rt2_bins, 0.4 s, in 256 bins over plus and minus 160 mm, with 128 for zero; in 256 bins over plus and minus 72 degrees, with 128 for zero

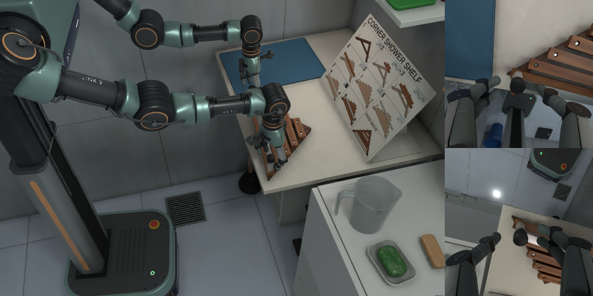R 620 -118 90, -1 0 -100, -46 89 0, 59, tips 0 -39 145, 12 38 146, -12 38 146. L 598 204 90, 0 0 -100, 28 -96 0, 59, tips 0 39 146, 12 -38 147, -12 -38 146. Base. Camera 464 -940 1098, 1 66 -75, 100 -7 -5

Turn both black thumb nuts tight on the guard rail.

0 128 129 155 128 128 128 134 128 128 128 128 128 128 128 128 128 123 128 157 128 128 127 134 128 128 128 128 128 128 128 128 128 128 128 128
